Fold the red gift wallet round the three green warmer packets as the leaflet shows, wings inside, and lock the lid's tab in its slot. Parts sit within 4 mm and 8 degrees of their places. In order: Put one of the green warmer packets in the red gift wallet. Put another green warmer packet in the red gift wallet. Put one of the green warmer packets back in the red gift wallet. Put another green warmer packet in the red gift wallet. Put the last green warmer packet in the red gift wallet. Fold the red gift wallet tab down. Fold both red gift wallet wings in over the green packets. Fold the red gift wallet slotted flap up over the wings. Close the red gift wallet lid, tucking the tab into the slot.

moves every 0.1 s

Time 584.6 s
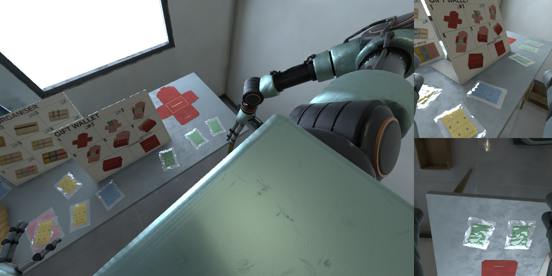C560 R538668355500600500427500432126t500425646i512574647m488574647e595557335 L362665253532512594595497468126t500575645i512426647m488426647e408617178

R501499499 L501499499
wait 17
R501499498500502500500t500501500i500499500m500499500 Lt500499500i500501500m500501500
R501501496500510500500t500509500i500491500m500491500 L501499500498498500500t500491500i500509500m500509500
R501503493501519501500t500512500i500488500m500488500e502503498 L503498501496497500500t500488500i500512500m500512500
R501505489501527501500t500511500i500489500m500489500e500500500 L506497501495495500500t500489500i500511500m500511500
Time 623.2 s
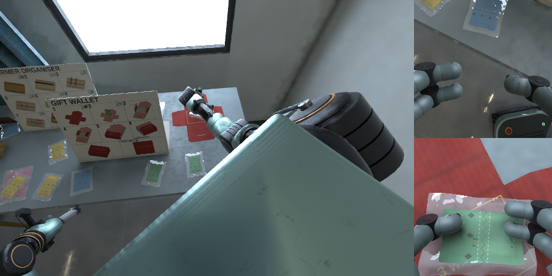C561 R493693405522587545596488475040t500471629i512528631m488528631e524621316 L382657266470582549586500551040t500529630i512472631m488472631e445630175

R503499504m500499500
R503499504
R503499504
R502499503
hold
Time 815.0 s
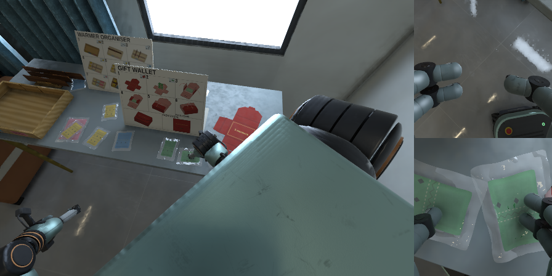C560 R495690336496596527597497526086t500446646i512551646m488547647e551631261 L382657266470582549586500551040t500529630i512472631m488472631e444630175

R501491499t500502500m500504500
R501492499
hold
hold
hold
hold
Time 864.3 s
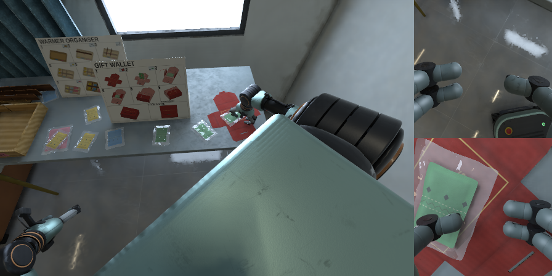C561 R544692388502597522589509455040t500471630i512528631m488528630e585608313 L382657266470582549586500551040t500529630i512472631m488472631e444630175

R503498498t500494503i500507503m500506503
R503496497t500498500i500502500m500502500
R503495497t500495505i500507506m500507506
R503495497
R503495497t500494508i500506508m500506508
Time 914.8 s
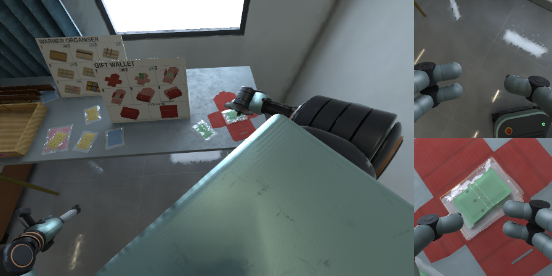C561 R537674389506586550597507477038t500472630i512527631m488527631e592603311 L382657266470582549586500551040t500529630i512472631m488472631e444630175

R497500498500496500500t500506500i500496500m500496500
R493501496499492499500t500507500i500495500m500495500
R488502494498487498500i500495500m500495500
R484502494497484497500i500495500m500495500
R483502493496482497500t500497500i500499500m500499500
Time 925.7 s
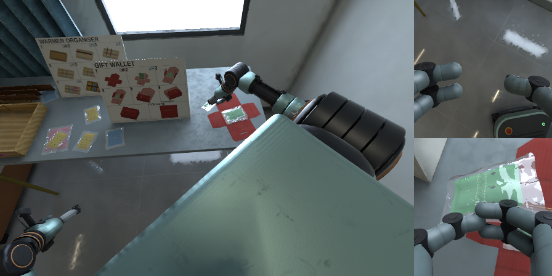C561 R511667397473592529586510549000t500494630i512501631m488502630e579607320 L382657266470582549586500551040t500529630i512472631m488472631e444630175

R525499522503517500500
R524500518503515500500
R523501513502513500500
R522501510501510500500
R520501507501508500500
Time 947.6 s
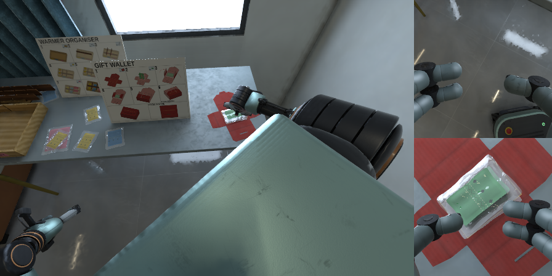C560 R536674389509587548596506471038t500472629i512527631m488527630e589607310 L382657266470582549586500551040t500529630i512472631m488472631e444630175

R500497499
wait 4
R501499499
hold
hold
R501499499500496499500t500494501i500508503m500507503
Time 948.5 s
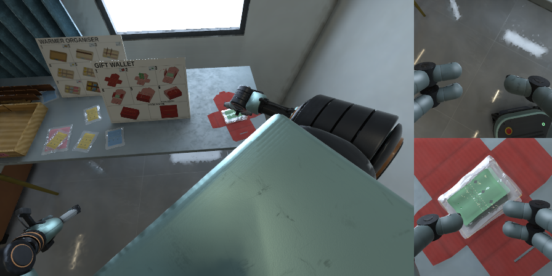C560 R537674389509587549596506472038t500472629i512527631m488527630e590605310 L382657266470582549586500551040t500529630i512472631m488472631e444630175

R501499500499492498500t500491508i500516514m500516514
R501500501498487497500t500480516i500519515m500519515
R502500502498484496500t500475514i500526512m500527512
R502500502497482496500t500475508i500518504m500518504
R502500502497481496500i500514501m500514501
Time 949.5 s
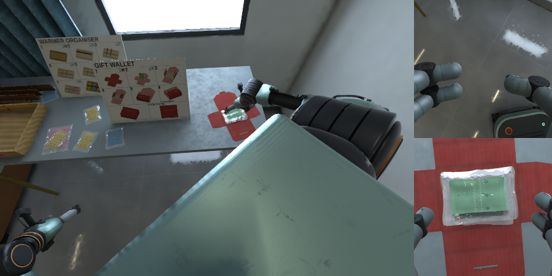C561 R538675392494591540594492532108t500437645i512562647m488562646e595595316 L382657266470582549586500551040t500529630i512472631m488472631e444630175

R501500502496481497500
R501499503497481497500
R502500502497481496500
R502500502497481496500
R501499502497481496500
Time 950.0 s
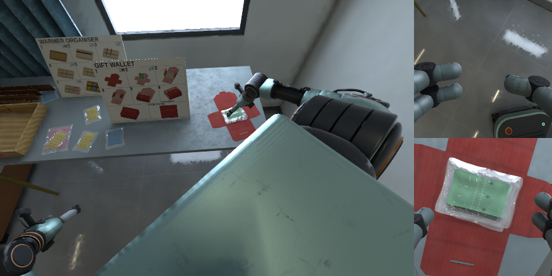C561 R538676394487594531577489563108t500437646i512562647m488562646e595593319 L382657266470582549586500551040t500529630i512472631m488472631e444630175

R501499503497481496500
R501500502497481496500
R501500502497481496500
R501500502497481496500
R501500502497481496500
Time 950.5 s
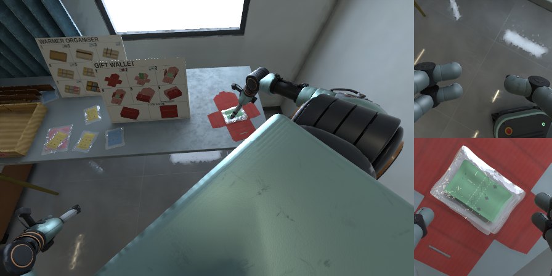C561 R539677395485597521550489586108t500437646i512562647m488562646e592595321 L382657266470582549586500551040t500529630i512472631m488472631e444630175

R501500502498481496500
R501500502498481496500
R501500503497481495500
R501500503497481495500
R500500502497481496500
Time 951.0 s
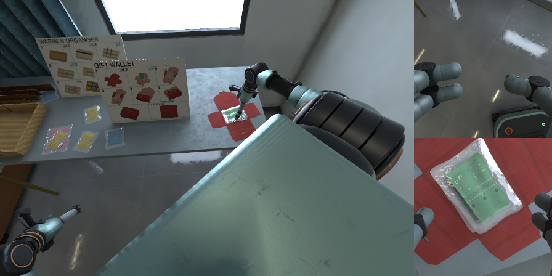C561 R539677397487599511517491598108t500437646i512562647m488562646e586600323 L382657266470582549586500551040t500529630i512472631m488472631e444630175

R501500502497482496500
R501500502497482496500
R501500502497481496500
R501500502497481496500
R500503502498483496500
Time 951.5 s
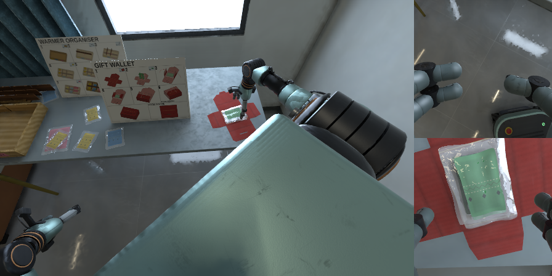C561 R540678398492600502484497599108t500437646i512562647m488562646e578603326 L382657266470582549586500551040t500529630i512472631m488472631e444630175

R500507502498485496500
R500512501499490497500
R500516499
R501517498500499500500
R501516499
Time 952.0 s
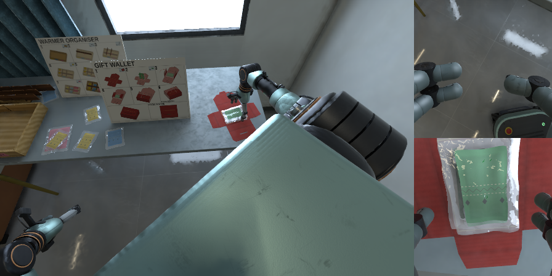C561 R540686399494600499471499596108t500437646i512562647m488562646e570607327 L382657266470582549586500551040t500529630i512472631m488472631e444630175

R500514500
R500513499
R500507499
hold
hold
hold
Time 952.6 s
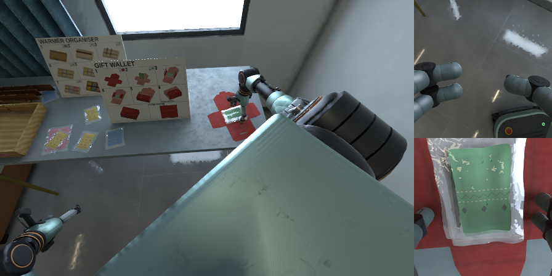C561 R540691399494600499471499596108t500437646i512562647m488562646e567609327 L382657266470582549586500551040t500529630i512472631m488472631e444630175

R500499499
hold
Rt500506500i500495500m500494500
hold
R500499499501500500500
Ri500495500m500495500
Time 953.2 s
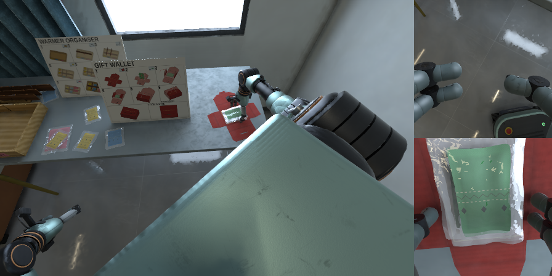C561 R540691399494600499471499596098t500442646i512558647m488557646e567609327 L382657266470582549586500551040t500529630i512472631m488472631e444630175

R500499499501500500500t500501500m500497500
Rt500501500
Rt500503500
Rt500502500i500497500m500497500
Rt500499500i500499500m500499500
Rt500501500
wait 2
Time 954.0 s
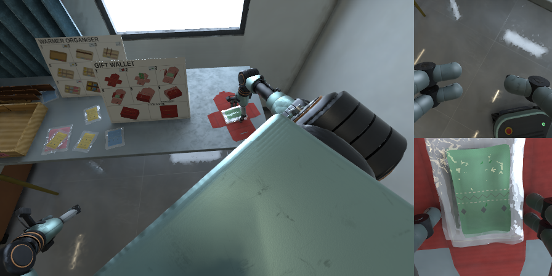C561 R540691399494600500471498596091t500445645i512553647m488553646e567609326 L382657266470582549586500551040t500529630i512472631m488472631e444630175

hold
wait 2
R500499499502500498500
R500499498503500497500m500499500
R499499498t500504500i500497500m500496500
R500500499t500502500i500499500m500499500
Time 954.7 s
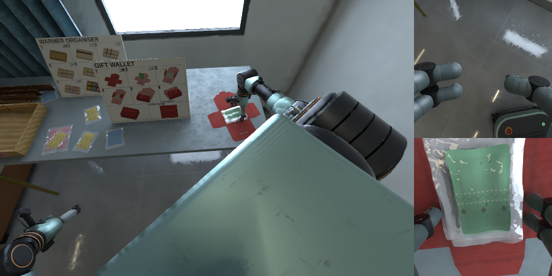C561 R540691399497600503471497596088t500446645i512552647m488551646e568610325 L382657266470582549586500551040t500529630i512472631m488472631e444630175

R499500500t500504500i500497500m500497500
Rt500501500i500501500m500501500
R500499500i500501500
Ri500501500
hold
hold
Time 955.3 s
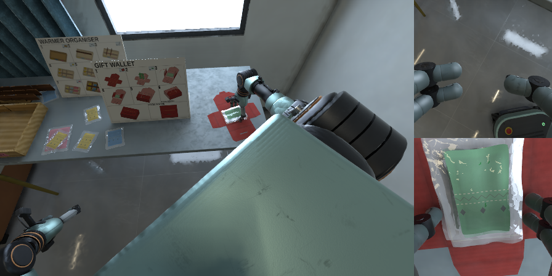C561 R540691399497600502471497596088t500446645i512552647m488552646e567610326 L382657266470582549586500551040t500529630i512472631m488472631e444630175

Rt500502500
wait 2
R500499500m500499500
R500499500500500499500t500504500i500497500m500496500
R499499500
R499499500
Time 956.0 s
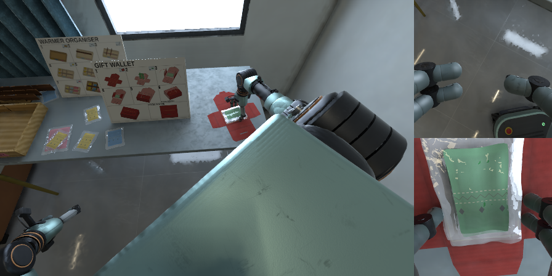C561 R539691400498600502471497596084t500449645i512550647m488550646e566610326 L382657266470582549586500551040t500529630i512472631m488472631e444630175

Rt500504500i500498500m500497500
Rt500501500
Rt500503500i500497500m500496500
hold
hold
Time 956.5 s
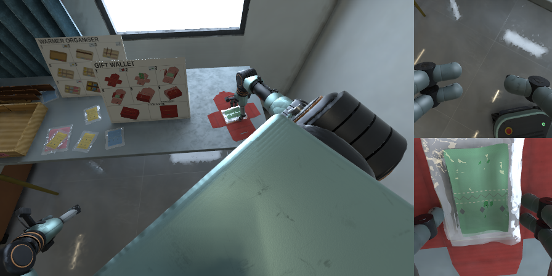C561 R539691400498600502471497596081t500449645i512547647m488548646e566610326 L382657266470582549586500551040t500529630i512472631m488472631e444630175

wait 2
Rt500502500
hold
Rt500501500
Rt500500501i500502500m500501501
Rt500498501i500505500m500504501
Rt500497500i500506500m500505500
Rt500497500
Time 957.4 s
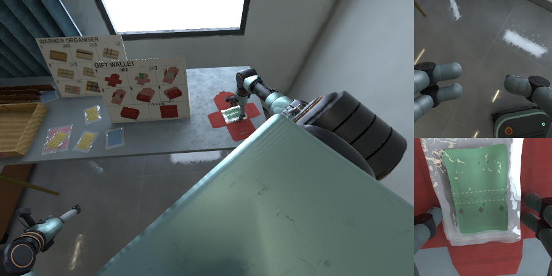C561 R539691400498600502471497596088t500447645i512552647m488552647e566610326 L382657266470582549586500551040t500529630i512472631m488472631e444630175

hold
Rt500498500m500501500
Rt500499500
hold
R501499497
R501499496499500500500
R502499495
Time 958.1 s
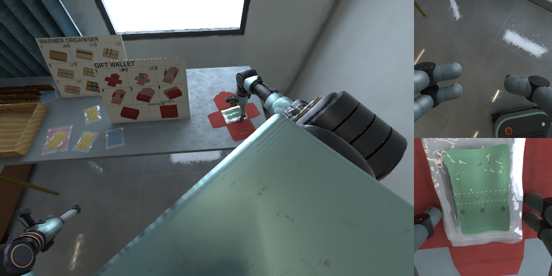C561 R540691399498600502471498596091t500445645i512553647m488553647e566610326 L382657266470582549586500551040t500529630i512472631m488472631e444630175

Rt500496500i500505500m500504500
R501498498
R499497500499500500500i500504500
hold
R499495501
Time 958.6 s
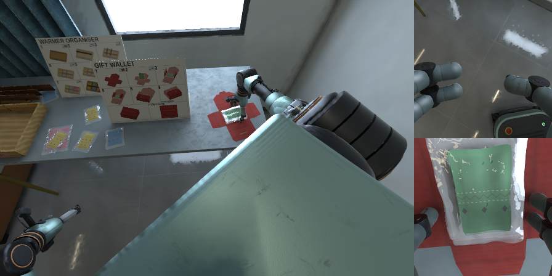C561 R540691399498600500471499596098t500441645i512557647m488557647e566610326 L382657266470582549586500551040t500529630i512472631m488472631e444630175

R500488500
R500481500500500501500
R501478498499499505500
R501480498499498509500
R501485499498498514500
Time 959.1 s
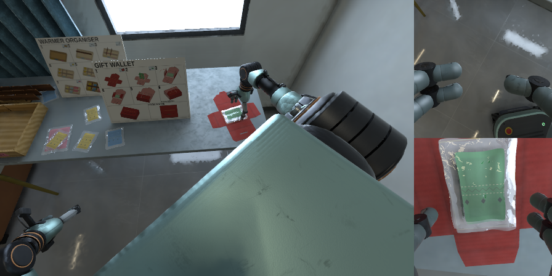C561 R540683399492600500470498595099t500441645i512557647m488557647e573606327 L382657266470582549586500551040t500529630i512472631m488472631e444630175

R500489499498498517500t500510500i500494500m500493500
R500489499498497519500t500515498i500488500m500488500
R500490499498497518500t500513499m500488500
R500490499498497518500i500488496m500488494
R500491499499498516500t500503499i500488490m500488489
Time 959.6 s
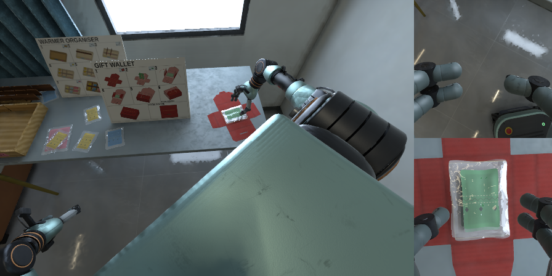C561 R538678399461592494467492594073t500455644i512545646m488544646e579600328 L382657266470582549586500551040t500529630i512472631m488472631e444630175

R501493499499499512500t500503497i500487485m500487485
R501495499499499508500t500505494i500489488m500489489
Rt500508490i500496493m500497494
R499498498t500512488i500497497m500497498
Ri500497499
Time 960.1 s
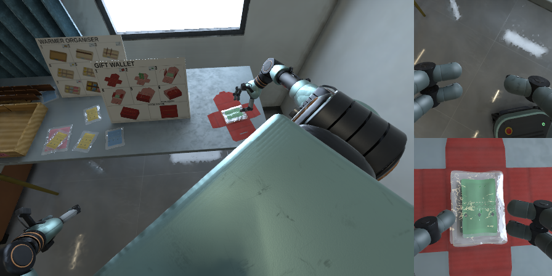C561 R538676399450587493467489594049t500465635i512531631m488531631e580599329 L382657266470582549586500551040t500529630i512472631m488472631e444630175

Rt500505500i500499499m500496499
Rt500493505i500498500m500498500
Rt500497501
Rt500501496
Rt500505495
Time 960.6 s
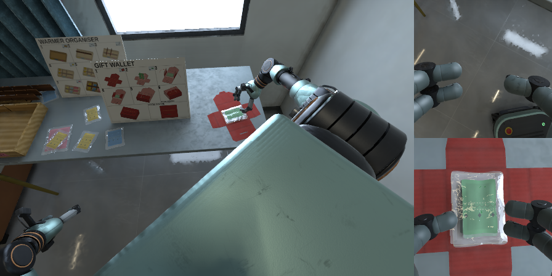C561 R538676399451587493467489594044t500466633i512528631m488528631e580599329 L382657266470582549586500551040t500529630i512472631m488472631e444630175

Rt500504497
R494496496500499500500i500496499m500497499 L500498501
R485493491500498501500i500500499m500500499 L499495505499501499500
R473488485500496501500t500501500i500501500m500501500 L499493508498502499500
R463484480500494501500 L498493508
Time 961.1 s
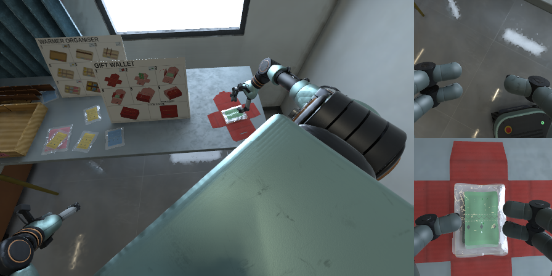C561 R532673396450586491464489593040t500470630i512527630m488527630e581599327 L382656268472583548587500550040t500529630i512472631m488472631e443631179

R457481477499493502500i500501501 L498492509498501499500
R453480475499493502500 L498490512497502499500
R453480475499493502500 L498489514496502499500
R452480475499492502500 L497487516496503499500
R454480475499492502500 L497487517496503498500
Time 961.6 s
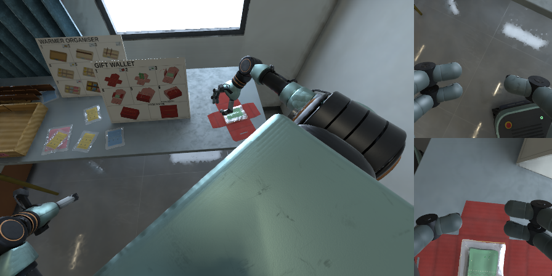C561 R509664383450585483453489588040t500471630i512528631m488528631e579603325 L381651275474586545588502547040t500529630i512472631m488472631e442632193

R453480475499493502500 L497486517496503498500
R454480476499493502500 L497487517496502499500
R454480475499492502500 L497486517496502499500
R454480475499492502500 L497486517496503498500
R453480475499493502500 L497486518496503498500
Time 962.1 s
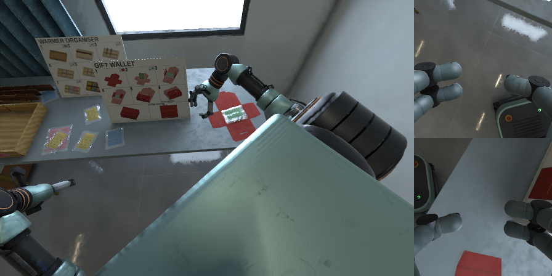C561 R485654371450583475442489581040t500471630i512528631m488528631e565613324 L379644285479590539590502543040t500529630i512472631m488472631e439630210

R452480475499493502500 L497486518496503498500
R454481475499493502500 L497486517496503499500
R453480475499492502500 L497486518496503499500
R454480475499493502500 L498486518496502498500
R453480475499493502500 L497486518496502498500
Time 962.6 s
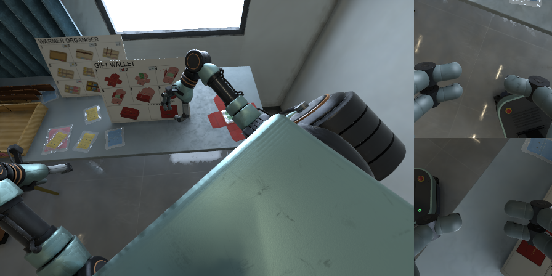C561 R460644358451580467432488573040t500471630i512528631m488528631e540620320 L378637295484593533593503538040t500529630i512472631m488472631e435625226

R454481475499493501500 L497487516496503499500
R454480475499492501500 L498487516496503499500
R453479474499492502500 L498486516496503499500
R454480475499493502500 L498487515497502499500
R454481475500493502500 L498489514497502499500
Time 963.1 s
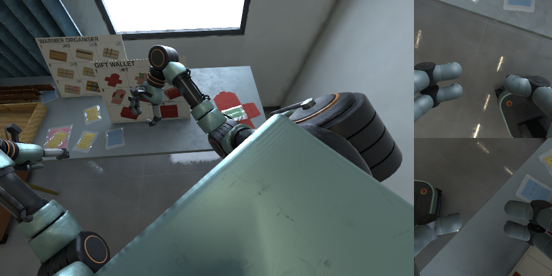C561 R436634345453578459423487563040t500471630i512528631m488528631e513618314 L377631303487595527594503533040t500529630i512472631m488472631e431617238

R455481476500493502500 L499491511498502499500
R456481476499493502500 L499492509498501499500
R463484480499495501500 L499493507498501499500
R473488485500496501500 L500493507
R485492491 L501495505499501500500
